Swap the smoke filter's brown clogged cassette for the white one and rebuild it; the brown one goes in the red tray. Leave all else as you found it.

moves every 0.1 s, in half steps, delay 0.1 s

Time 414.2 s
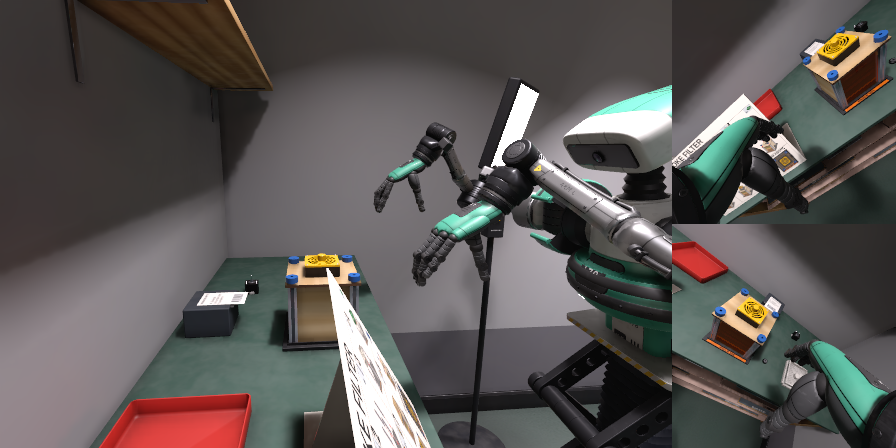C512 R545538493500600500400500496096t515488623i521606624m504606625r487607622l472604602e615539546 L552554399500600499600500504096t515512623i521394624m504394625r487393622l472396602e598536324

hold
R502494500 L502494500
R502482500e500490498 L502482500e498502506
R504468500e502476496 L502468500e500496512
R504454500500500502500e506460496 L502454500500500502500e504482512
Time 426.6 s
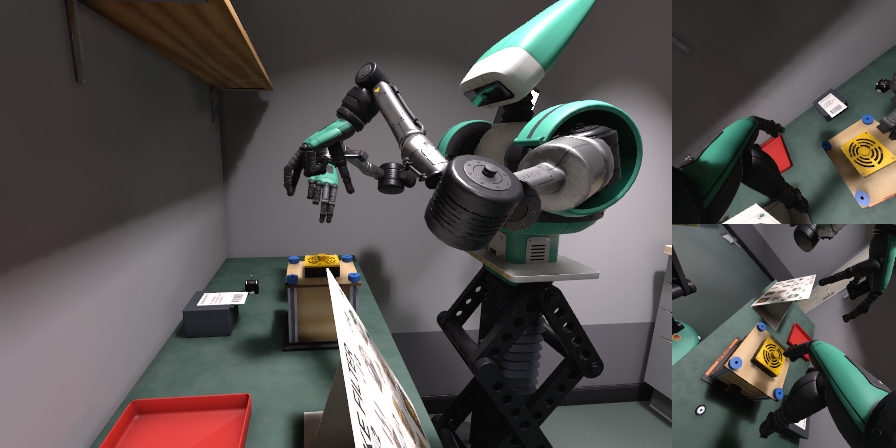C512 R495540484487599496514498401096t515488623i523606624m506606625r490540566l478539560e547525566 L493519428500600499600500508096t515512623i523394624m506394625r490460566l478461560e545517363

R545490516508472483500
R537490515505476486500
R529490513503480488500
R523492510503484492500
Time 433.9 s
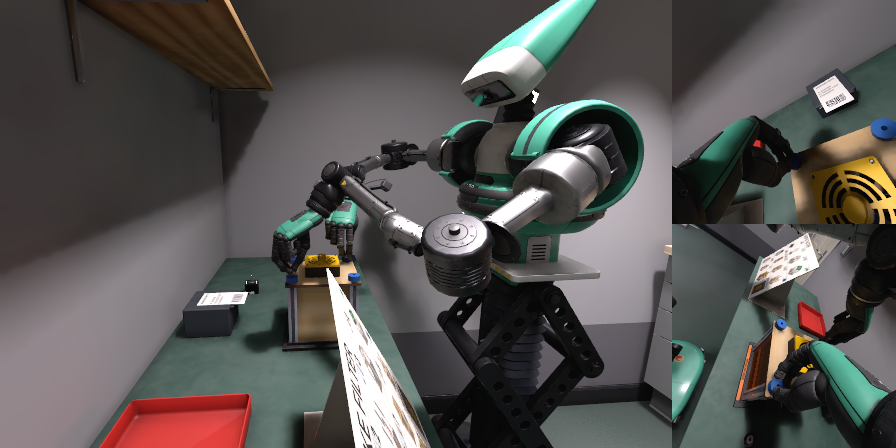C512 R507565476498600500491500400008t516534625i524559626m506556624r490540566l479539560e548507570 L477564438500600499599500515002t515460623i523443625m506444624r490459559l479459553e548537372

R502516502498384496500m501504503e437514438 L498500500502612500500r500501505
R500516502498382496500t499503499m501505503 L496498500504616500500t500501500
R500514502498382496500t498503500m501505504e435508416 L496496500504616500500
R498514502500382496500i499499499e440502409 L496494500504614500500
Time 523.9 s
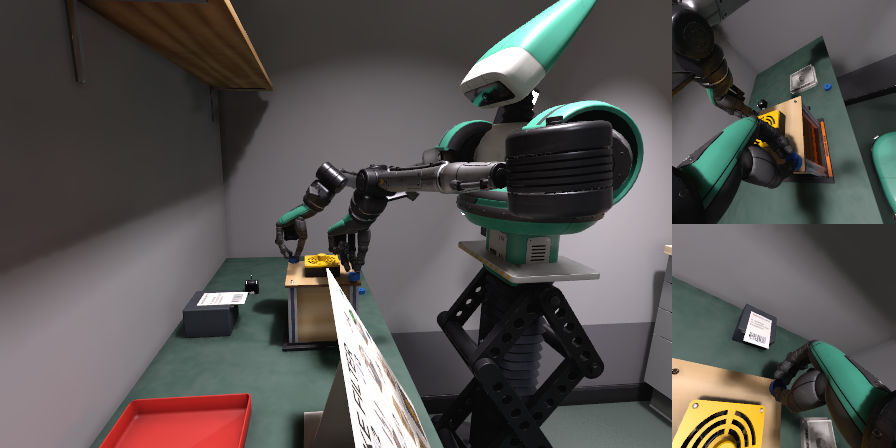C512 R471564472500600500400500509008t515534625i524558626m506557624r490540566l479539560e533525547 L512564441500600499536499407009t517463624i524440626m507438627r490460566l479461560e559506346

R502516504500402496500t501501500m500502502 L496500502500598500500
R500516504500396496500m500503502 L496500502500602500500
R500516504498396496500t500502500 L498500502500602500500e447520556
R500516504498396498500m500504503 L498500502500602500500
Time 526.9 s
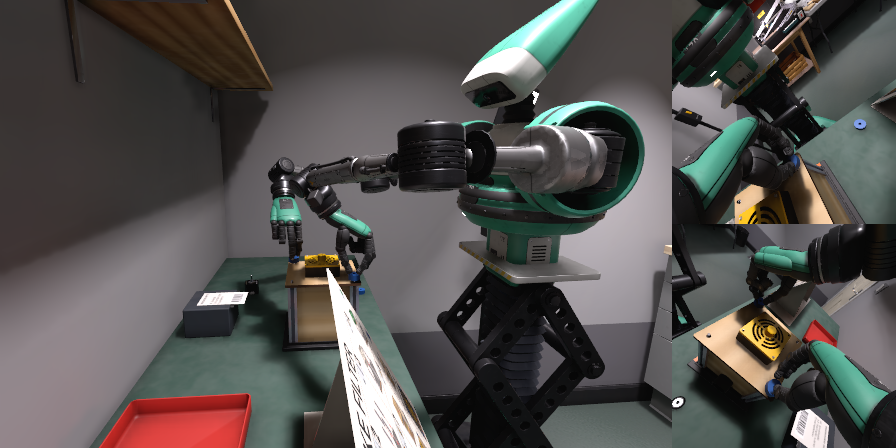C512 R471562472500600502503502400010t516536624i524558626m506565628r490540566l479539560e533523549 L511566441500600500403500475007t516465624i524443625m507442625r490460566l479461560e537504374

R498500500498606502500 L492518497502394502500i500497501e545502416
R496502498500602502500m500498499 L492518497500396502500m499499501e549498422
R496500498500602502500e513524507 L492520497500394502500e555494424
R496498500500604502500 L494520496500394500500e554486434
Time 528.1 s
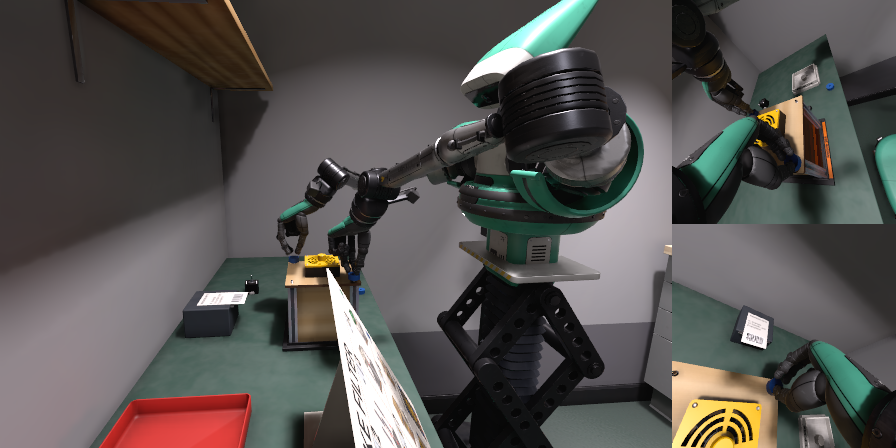C512 R471563472500600499405500532007t515536624i524558626m506559625r490540566l479539560e531529541 L511565442500600500556500417008t515465624i523442626m507441626r490460566l479461560e558491349

R498516500502456498500 L498492500498542500500m499500500
R500516504500434498500t501500500 L500496502498564500500i500502499m500502499e492542497
R499518506500420498500m500501501 L498498504500578500500i500503499m500502499e486574501
R499518506500406496500 L496502502500592500500i500503499e475582514
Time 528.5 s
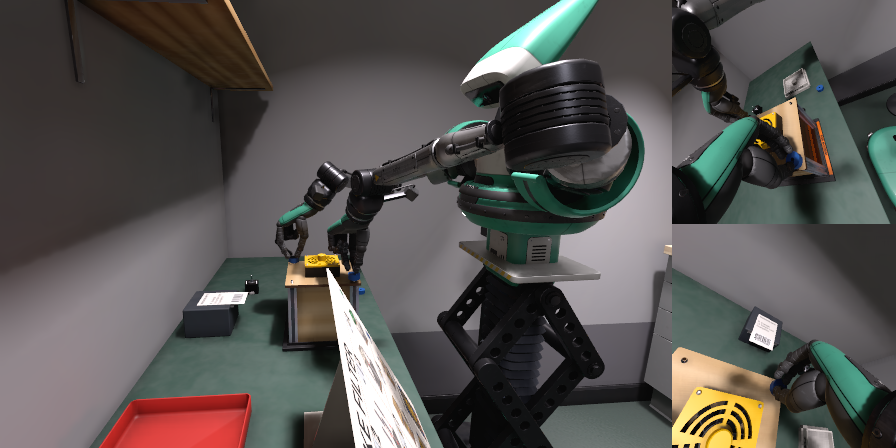C512 R471564472500600500400500500007t516535624i524558626m506557625r490540566l479539560e535528550 L511564441500600499527499404009t515464624i523439626m506441626r490460566l479461560e557499349

R497518506500398496500 L494500501502602500500
R497520506498394498500t498500501m500502502 L496504502500606498500
R497520506498394498500m500503502 L496500502500606498500
R496520506498394498500t497501501 L496502502498604500500e441506577
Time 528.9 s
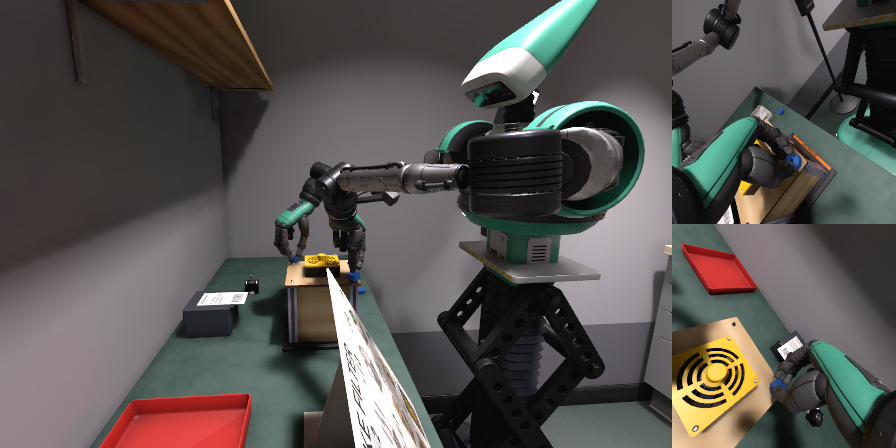C512 R472564472500600501425501434008t517535625i524558626m506556625r490540566l479539560e538525556 L511564441499600500457500410008t515464624i523441625m506441625r490460566l479461560e547509359

R494520505498394498500m501504502 L496502502498604500500
R494520505498390498500t496501500 L494502501498608500500e450486586
R494520503496384498500t495501499m501504501 L494502499498614500500
R492520501496382496500 L492502499498616502500e465482585
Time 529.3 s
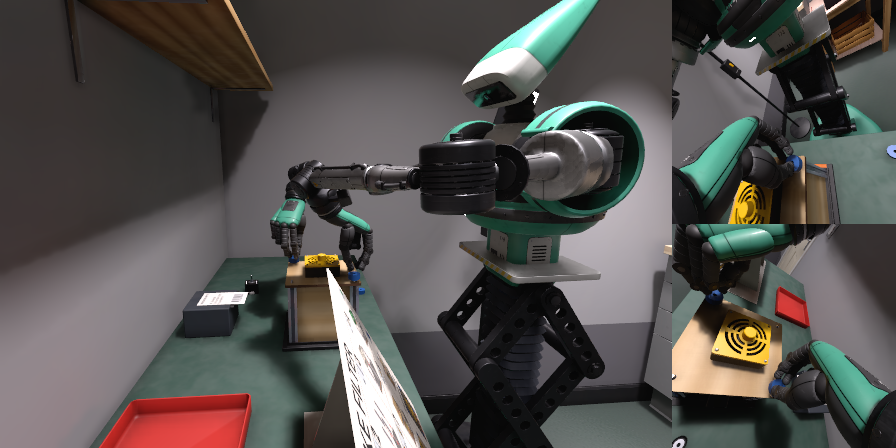C512 R472564472499600502492502400008t518535625i524558626m507557625r490540566l479539560e533525547 L512564442500600502406500465008t515464624i523441625m506441625r490460566l479461560e537508375

R492518501496386496500t494501499 L492502499498612502500e473492576
R494506497496420498500t493500499m500503502 L492514497496578502500
R494492496t492500499m499503502 L494528497
R496488496500528500500 L496526498496470502500
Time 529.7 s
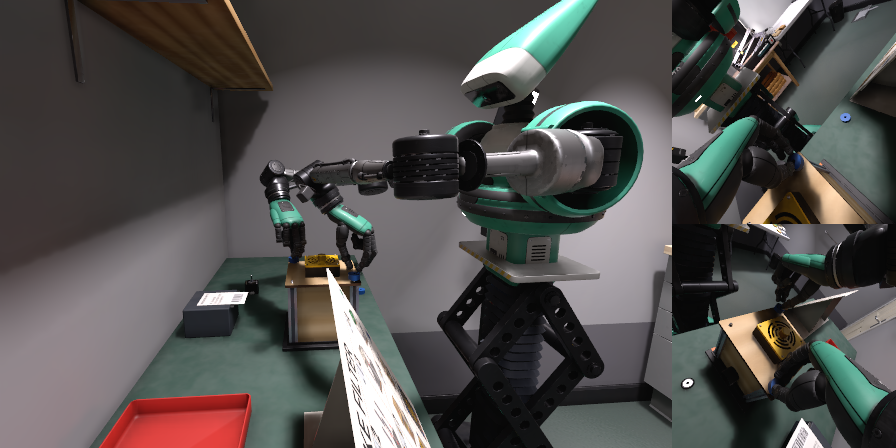C512 R471564473499600500554501416007t514536624i524558626m507559625r490540566l479539560e526522532 L511565442501600501404500529008t515465624i523441625m506441625r490460566l479461560e533508386

R498490500502580500500t501499500m499500500 L496518498498418502500
R500498502502608502500t504499501m500498499e545516602 L496516498498390502500e524516430
R498500500500614502500m500497499 L494516497498384500500t501500500m500500502e533510419
R498502500498612502500 L494516496498386500500e542506413
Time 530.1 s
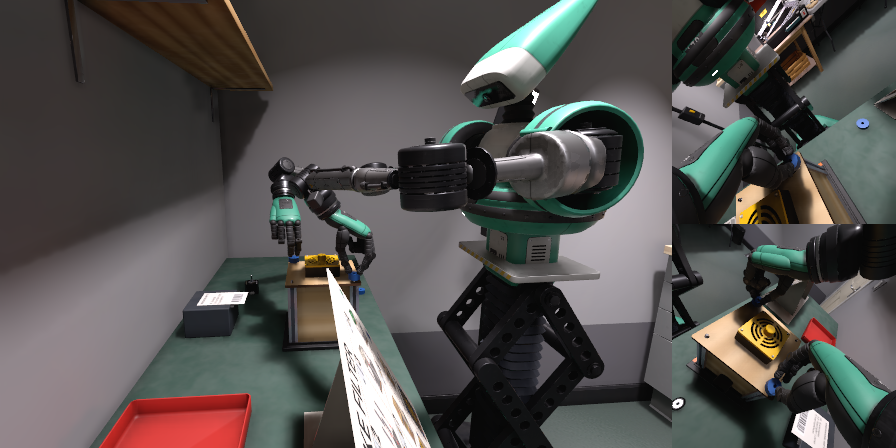C512 R471562473500600502490502400009t514535624i524558626m506560626r490540566l479539560e533524549 L511566442500600501407500464008t515465624i523442625m506442624r490460566l479461560e538510373

R498500498498608502500 L494516496498390500500t501499500e550504414
R498500498500608504500e526518526 L494518496498390500500m500499503e555500416
R498498498500608504500e514536499 L494518496498390500500i501500501e559494421
R498500498500608502500 L497518494500390500500m500498503e560486429
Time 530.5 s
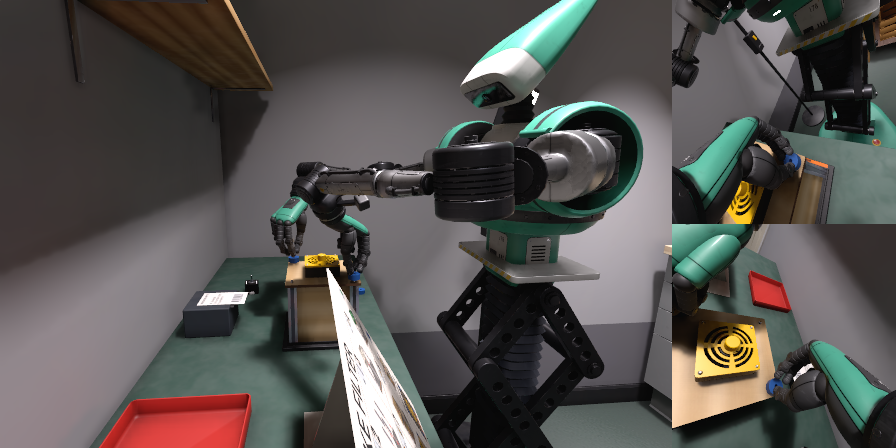C512 R472562473500600501430501429008t515535625i524558626m506558625r490540566l479539560e539527556 L511566442500600500450500413008t516466624i523442625m506443624r490460566l479461560e548509357

R494498499502606502500 L497518494500394500500t500498500m500497503
R494498497502600502500 L497518494498398500500
R494498497502592502500 L497518494498406500500m500496504
R496500498502586502500 L499520494500414498500t500497500i500499500
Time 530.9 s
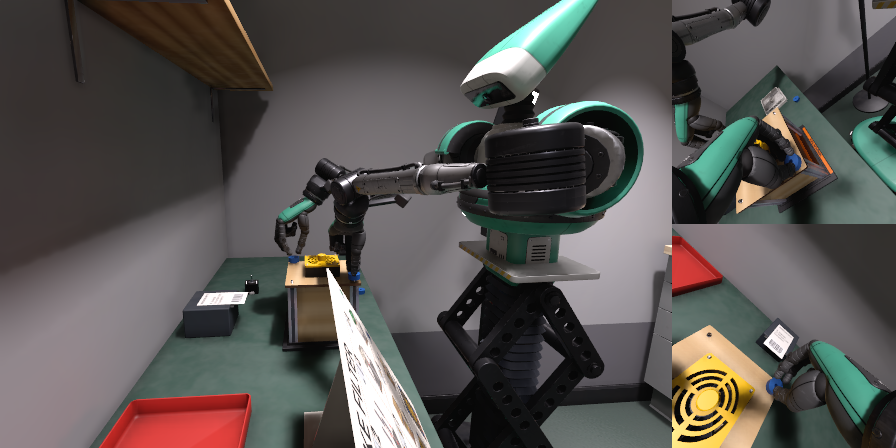C512 R472562472500600499400500494008t515535625i524558626m506558625r490540566l479539560e535531547 L511566442499600499522500402008t516466625i524443626m506444624r490460566l479461560e557504348

R496508500504570500500 L498512496500432498500m500495504e513508489
R498522500504538498500 L498496496500462498500i500498500m500494504e506508495
R498528498502496498500 L498490496500502498500i500499500m500494503
R500520500500452498500 L498492498500546500500t499499499m500495502
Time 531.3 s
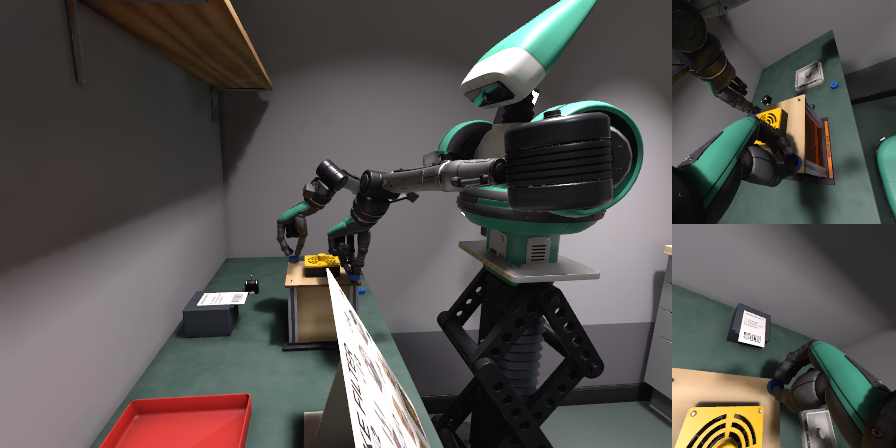C512 R471564472500600500405500532008t514534625i524558626m506557625r490540566l479539560e533533541 L511565441500600500556500417008t516464625i524441626m506441627r490460566l479461560e559504346

R502514502500424498500e525488558 L500494502500574500500t499501499m500497500
R500516502500408498500m501503502 L498498504500590500500m500502498e474532522
R500516502500396496500t500502500 L496500504500602500500m500503497
R500516504500392496500m501504503 L496502502500608500500m500503498
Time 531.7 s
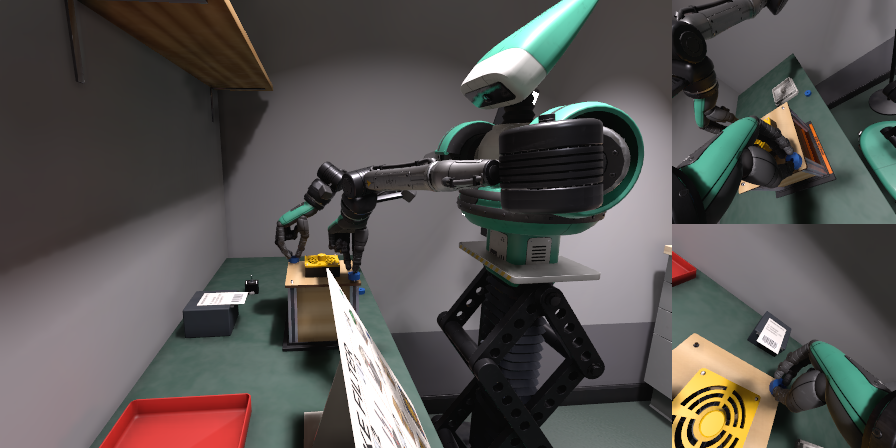C512 R472564472500600500402500478008t515534625i524558626m506556624r490540566l479539560e537530552 L511564441500600499506499400009t515464624i524441626m506439627r490460566l479461560e555509350

R498518504498392496500m501505503 L496500502500608500500
R498518504498392498500t500503499 L498500502500606498500i500501500
R498518504496392498500m500507504 L498500502500604498500e443504579
R496518502496392498500m500508504 L496502500498606500500e447490584
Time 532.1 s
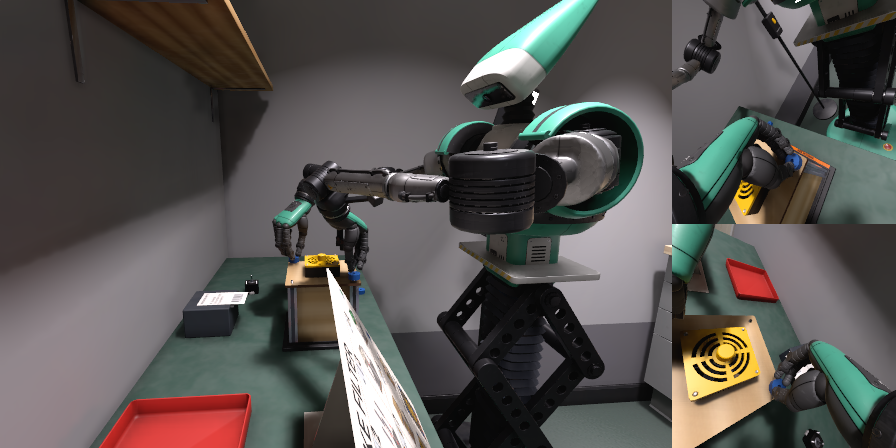C512 R472564472500600501445501417008t516534625i524558626m507555623r490540566l479539560e538528554 L511564441500600501435500424008t515464624i524442626m506441625r490460566l479461560e543512364

R494516501498388498500t498503498m500509504 L494502499498610502500e452480586
R494516501498384498500t497504499 L494502499498614502500
R494516499496382496500i499499499m500510505 L494500497498616500500
R494510497496396496500m501511505 L496506498496602500500
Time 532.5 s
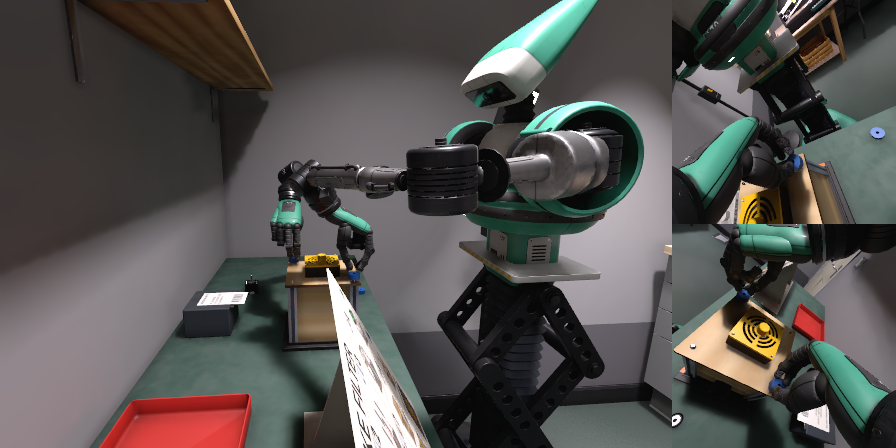C512 R472564473499600501521501402007t518535624i524559626m506555623r490540566l479539560e529526539 L511564442500600502400500494008t515464624i524442626m506441625r490460566l479461560e535510381

R494496496498438498500t495503499m501512506 L494520497496560502500
R497486494500490500500 L494528497496508502500
R498488496502550500500t498501500m500510504 L498520498498448502500
R500496500502594502500t501498500m500499499e538520592 L498520498498406502500i500499500e519518441
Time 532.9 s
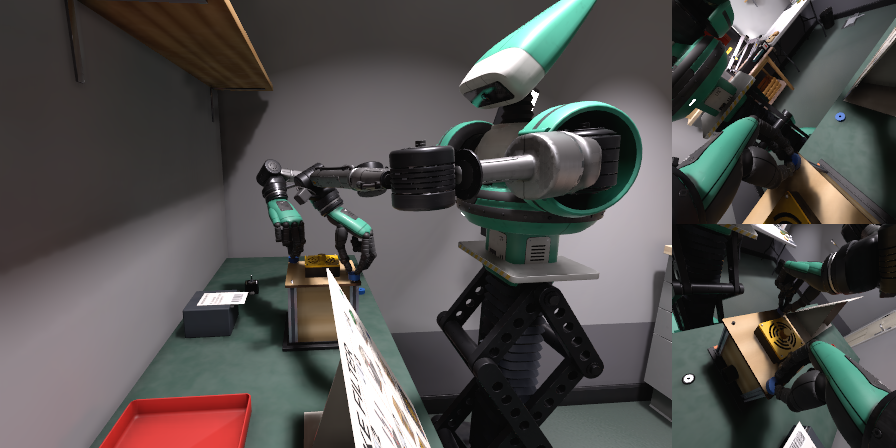C512 R471562472499600501549501413009t513538623i523558625m507566629r490540566l479539560e528524535 L511565442501600501403501523007t515464624i524443625m506441625r490460566l479461560e534512384

R500500502500612502500t502498501m500493497 L496520500500386502500e531514420
R498500502498614502500m500492497 L494520499500384500500t501500501i500497501
R496500500498608502500 L494520497500390500500t501500501i500497501
R496500498500604502500e526486546 L496520498500394500500e549508418
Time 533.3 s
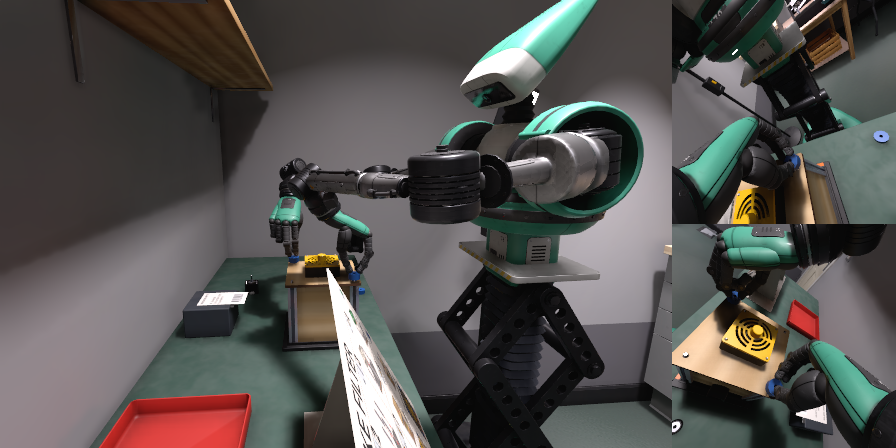C512 R471562473500600501473501404008t515536624i523558625m507560626r490540566l479539560e537527553 L511565442500600500415500448007t515464624i524443625m506441625r490460566l479461560e541514367

R496500498500602502500 L496520498500396500500i500497501m500500501e555500420
R496500500500604502500 L496520498500394500500t501502501e558496427
R496500500500606502500 L496520498500394500500e558492435
R496498500500606502500 L496520498500394500500e553486446
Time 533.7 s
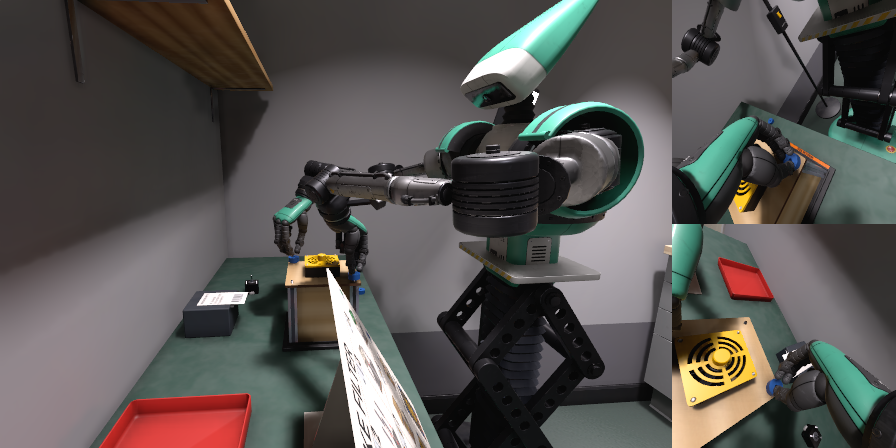C512 R472562472501600501415501447007t515536624i523558625m507559626r490540566l479539560e538525555 L511565442499600500473499404006t515463624i524442625m506442625r490460566l479461560e553511352

R496500500502602502500 L496520498500398498500t500503500e544484458
R494498499502594502500 L496520498500404498500
R494500499502586500500 L498522498500414498500i500496502e521508484
R496500500502558500500 L498520498502440500500e513518493
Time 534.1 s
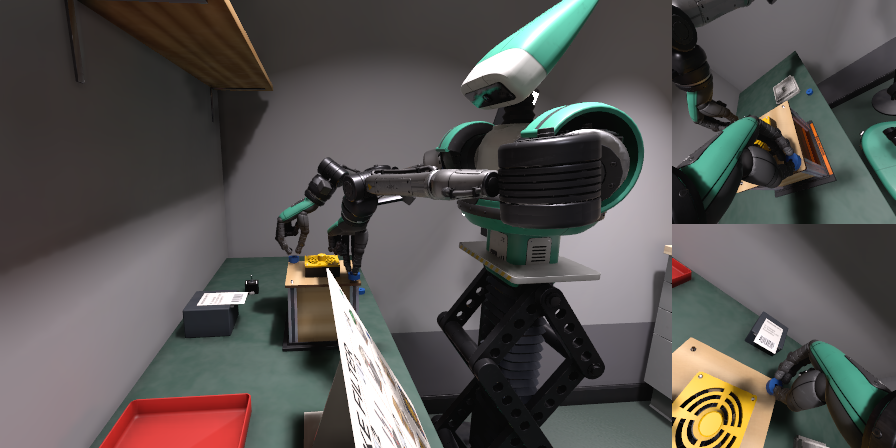C512 R472562472500600499401500515007t515536624i523558625m507559626r490540566l479539560e532527544 L511565442500600499541499409007t515465624i523443625m506443625r490460566l479461560e559508346

R498502498504526498500 Le506514497
R498504500 Li501494502m501498501
L496520498498498498500t501501501m501498501
R496502502500500500500 Li501493502m501497501
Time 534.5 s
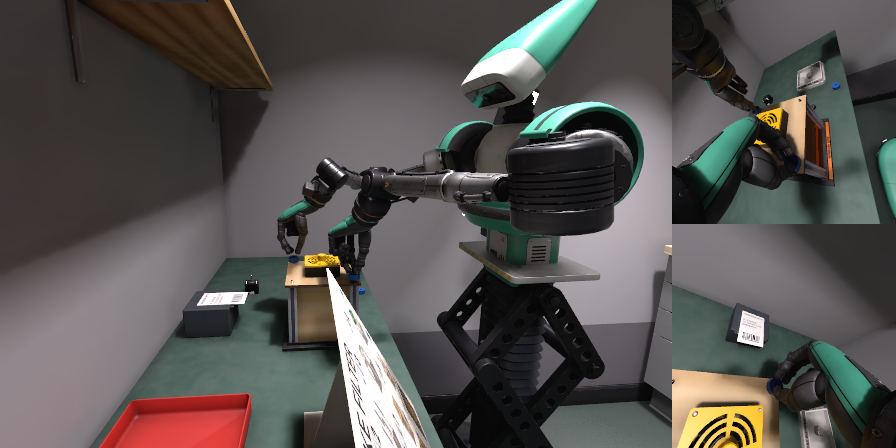C512 R472562472500600500406500533007t515536624i523558625m507559626r490540566l479539560e530527541 L511565442499600500557501418007t515465624i523444625m506443625r490460566l479461560e560509346

Lm500497501
Li501492502
R496514500 L498508496
R496528500500496498500 L498492496500502500500i501492502
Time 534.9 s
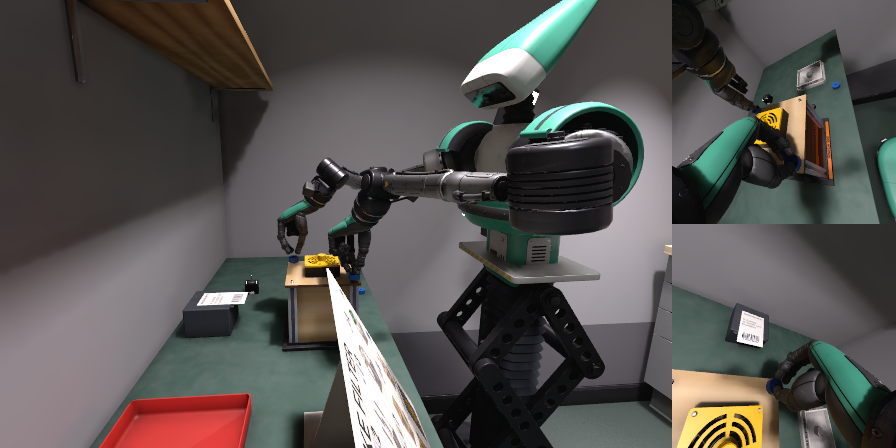C512 R472562472500600500406500533007t515536624i523558625m507559626r490540566l479539560e531528541 L511565442500600500557500418007t515464624i523443625m507442625r490460566l479461560e560509346

R496526500500470498500 L496490498500528500500i501492502
R500516500500436498500 L498492502500564500500t500499500i501498500
R502516502498412498500e532488567 L498496502500588500500i500504499m500501500
R500516502498400496500m500504502 L498498502500598500500i499506498m500501499
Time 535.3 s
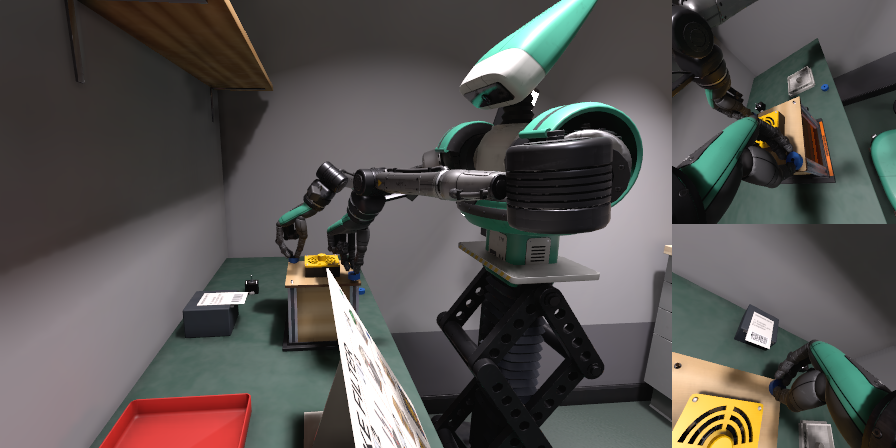C512 R471564472500600501400500504007t515535625i523558625m506556624r490540566l479539560e534527549 L511564441500600499531499405012t516466625i524436627m507440626r490460566l479461560e558510347

R500516502498396496500 L496500502500602500500
R500518502498396498500m500505503 L496502502500604498500
R498518504498398498500t500501499e510486521 L498500502500602498500
R498518504498398498500m500506503 L498500500500602500500
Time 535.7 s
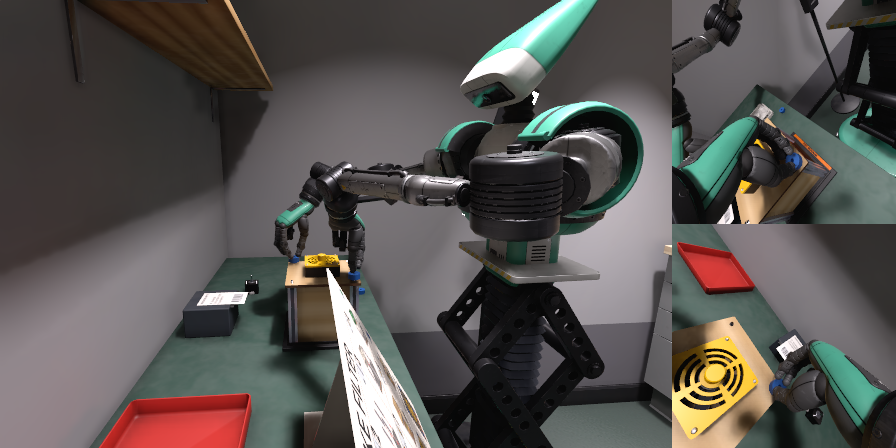C512 R472564472500600501423501436007t515534625i523558625m506555623r490540566l479539560e538523557 L511564441499600500460500409009t516465625i523442625m507441625r490460566l479461560e548514358

R496516504498398498500t500502499m501507504 L496500500500600500500e447496576
R496516504498396498500m501509504 L496502500498604500500
R494516503496390496500t499503500m501509505 L496502500498610500500
R494516501496384496500m501510505 L496502500498614500500e461478585
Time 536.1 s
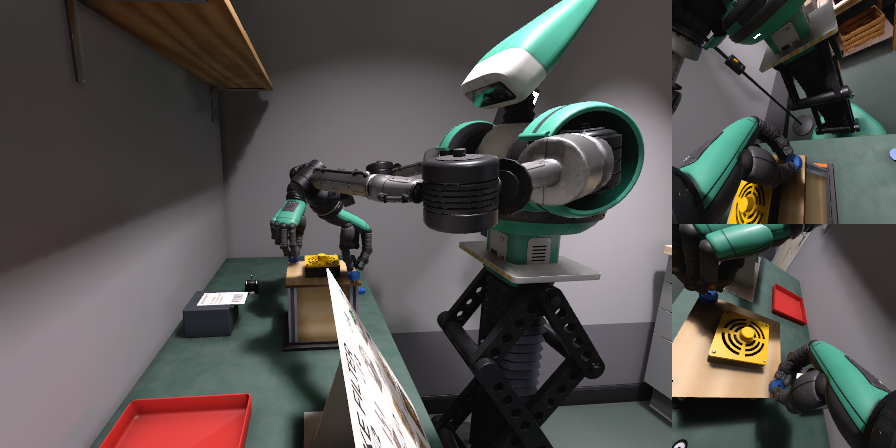C512 R472564472499600501486501401007t517534624i523558625m506555623r490540566l479539560e533524549 L511563441499600501408500460009t516465625i523442625m507441625r490460566l479461560e538514374

R494514499498382496500t497503500i501500501m500511506 L494502499496616502500e467450579
R494506497498408498500 L494508497496590502500
R496492496498452498500t495502499m500511505 L494524496496546502500
R498486496500510498500m500511505 L496526496498488500500e500506498
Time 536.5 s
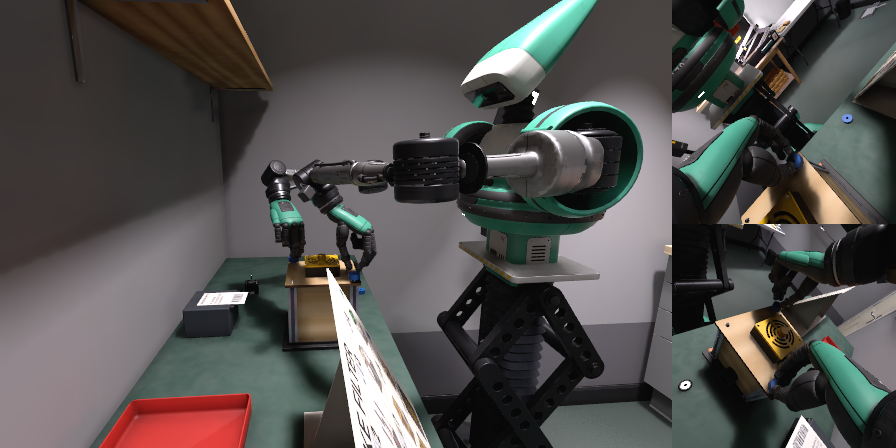C512 R471564473499600500553500415007t515536625i524559626m506557625r490540566l479539560e526521533 L511565442500600501404500528009t516465625i523442625m507441625r490460566l479461560e533508386

R500490496502566500500t500499500 L498518498498434502500e511508465
R500498502504602502500m500496498 L496518498498398502500t500500499i501499501m500500501e521516438
R498500502502614502500m500493497 L496518500500384502500e531516420
R498502500500614502500m500493497 L494518497500386500500e539512415
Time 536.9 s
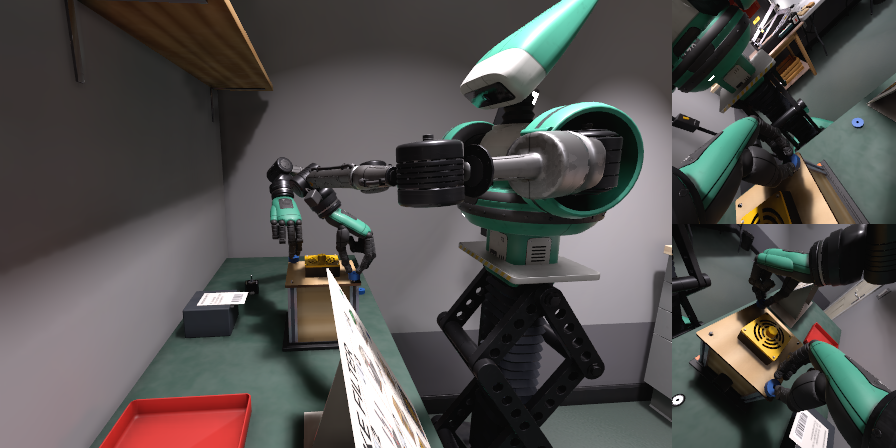C512 R472562472499600502507502400010t514536624i524558626m506564628r490540566l479539560e533523548 L511565442500600500402500480008t515465624i523443624m507442625r490460566l479461560e537509375

R496502498498608502500t501499500 L494518497500392500500i501497502e548508414
R496502498500604502500 L494518496500394500500t500498500e551504418
R496500500500604502500e515518513 L494518496500392502500i500496502e557498421
R496498500500608504500 L494518496498390502500i500495502m499499501e558490429
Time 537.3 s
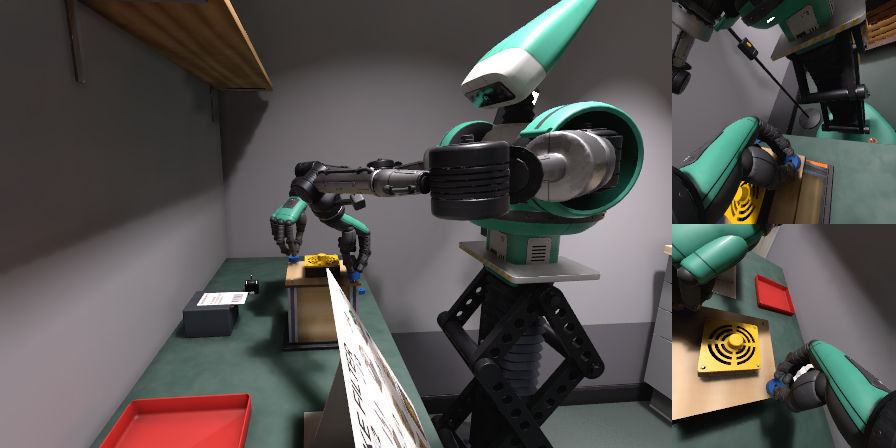C512 R472562472501600501436501424008t515535624i524558626m506559626r490540566l479539560e538522557 L511565442500600500444500417007t515466624i524444625m507442625r490460566l479461560e547509358

R496500500500608502500 L494520496498392500500i500495502e555482438
R494498497502602502500 L494520496500396500500i500495502
R494500499502594502500 L495520494500404500500m500498502
R494498499504588502500 L497520494500412500500i501494502
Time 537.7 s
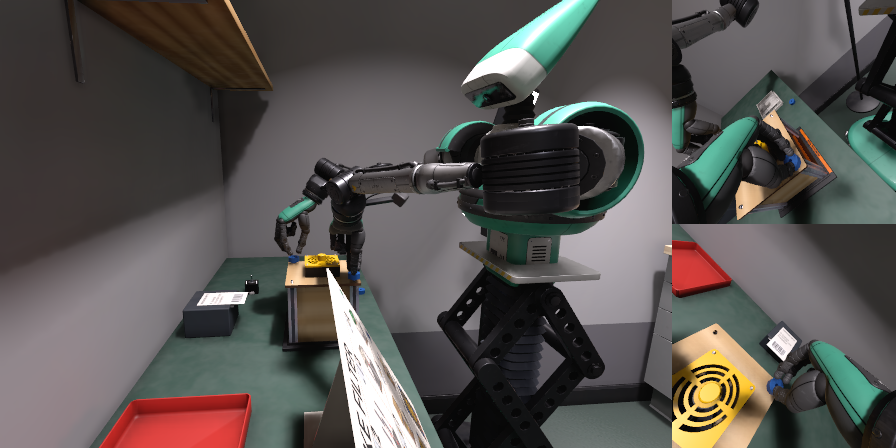C512 R472562472500600499400500495008t515535624i524558626m506559626r490540566l479539560e534526550 L511565442500600500523500403007t515464624i523443626m506442625r490460566l479461560e557504348

R494504499504580500500 L496518496498420500500i501494501m500498501e515500487
R496516498502550500500 L496504498500448500500e509508493
R496530500502514498500 L496492498500484500500m501498501
R498524500502468498500 L496488498498530500500i501494501
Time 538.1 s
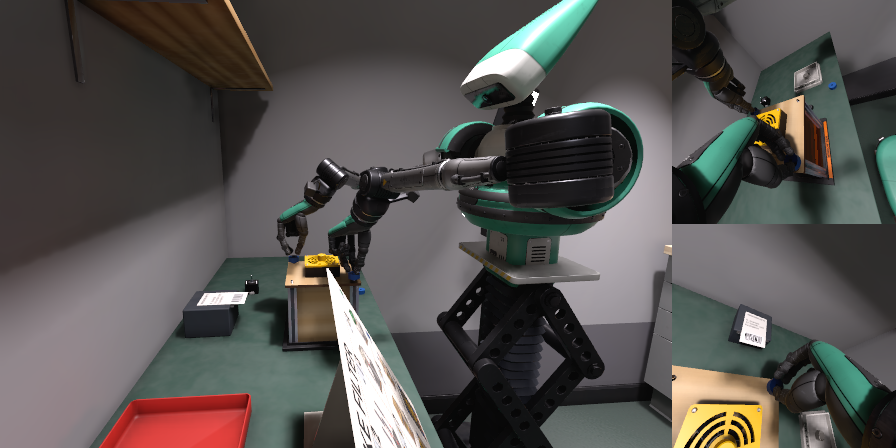C512 R471564472500600499405500532008t515535624i524558626m506558625r490540566l479539560e531528542 L511565441500600500557500418009t515464624i524440626m506441626r490460566l479461560e559504346

R502516502502432498500 L500492500498566500500i500501500
R502516504500410498500 L500498502500588500500t500501500i499504499m500501499
R500516504500398496500t500502500e533486561 L498500504500602500500
R500516504500392496500t499502500m501504502e528484551 L496500502500606498500e452536548
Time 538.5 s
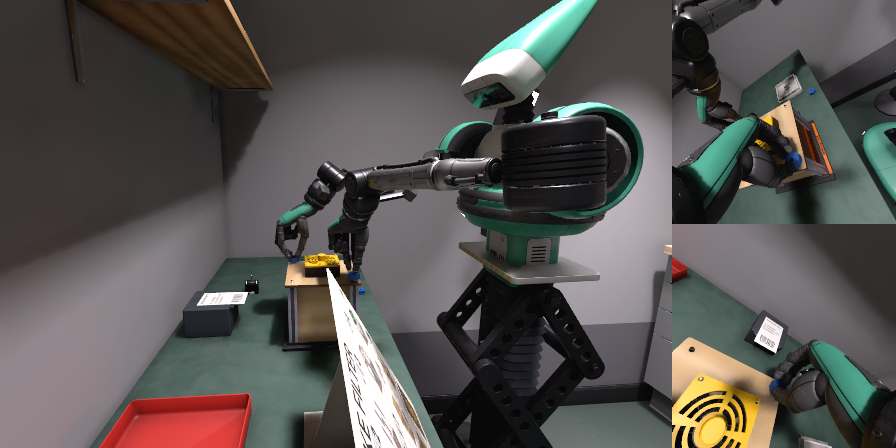C512 R471564472500600500401500484008t516534624i524558626m506556624r490540566l479539560e536526553 L511564441499600499512499401009t515464624i524440626m507441626r490460566l479461560e555506349

R500518504498394496500e519488532 L496500502500606498500
R498518504498396498500m501505503 L498502502500602498500
R498518504498398498500t498503500 L498500502500602500500
R496518504498398498500m500506504 L498502500500602500500e449504576
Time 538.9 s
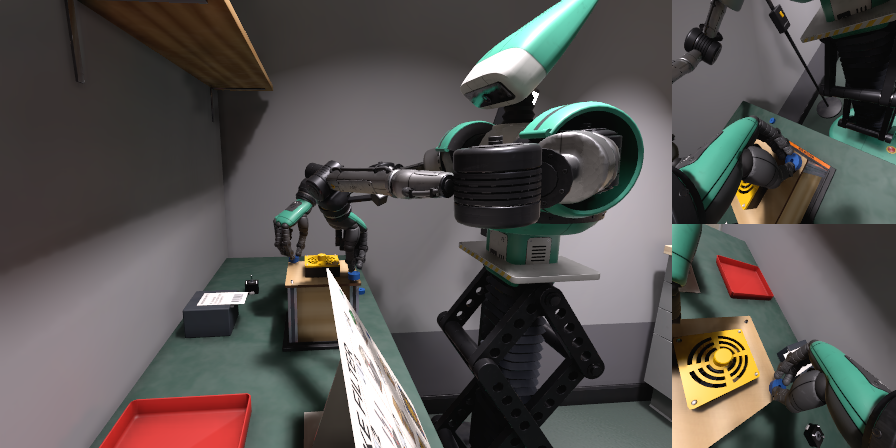C512 R472564472500600501439501421008t516534625i524558626m507555623r490540566l479539560e538524556 L511563441499600500441500419009t515465624i523441626m507441625r490460566l479461560e544511362

R496518504498394498500t497504499m500507504 L496500500498604500500
R494518503498388498500 L494502499496610500500e454490590
R492516501498384496500m500508504 L494502499498614500500e463480585
R492516499496384496500t495504499m500509505 L494502499498614502500
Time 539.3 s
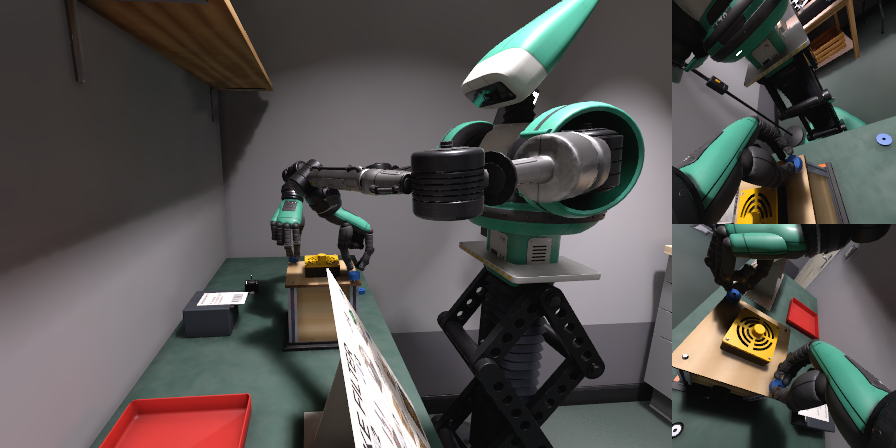C512 R472564473499600501510501401007t518534625i524558626m506556624r490540566l479539560e530524543 L511563442500600501401500483009t515465624i523441626m507441625r490460566l479461560e536510379

R492504497496414498500m500510505 L492512497496584502500e483486553
R492490495t494503498i499500499 L494526497e491498529
R494488496502522500500t495503498m500509504 L494526496498476500500e503508492
R500492498502574500500t501499500m500504502 L498518498500422502500e512516459
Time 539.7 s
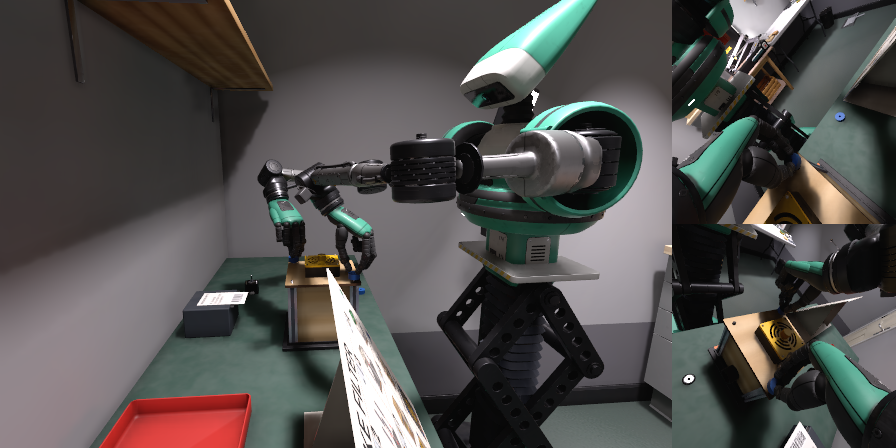C512 R471563472499600500553500415008t513538624i524558625m506564628r490540566l479539560e526521534 L511565442500600501404500529008t515465624i523442625m506442624r490460566l479461560e534508385

R502498502502606500500t502497501m500496498 L498516498498392502500e524518432
R500500500500614502500t503498501m500494497 L496516500498384500500m500499502e535516417
R496500500500614502500m500494497 L494516497500386500500t501499500e542512413
R498500498500610502500 L494516496500390500500t501499500e550506412
